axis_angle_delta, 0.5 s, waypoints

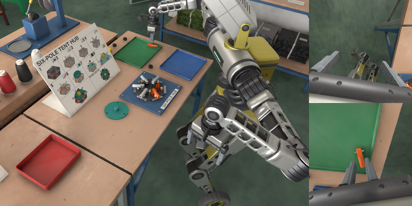R 273 -602 55, 0 0 -100, -35 -94 0, 23. L 271 377 240, 0 0 -100, 60 -80 0, 110. Base. Camera 558 859 997, -15 -68 -71, -98 18 4

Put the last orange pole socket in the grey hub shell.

right position: -0.6 0.3 -3.5; rotation: 0.04 0.10 -0.99 0.9
left position: 0.0 0.0 0.0
base: 0.0 0.0 0.0
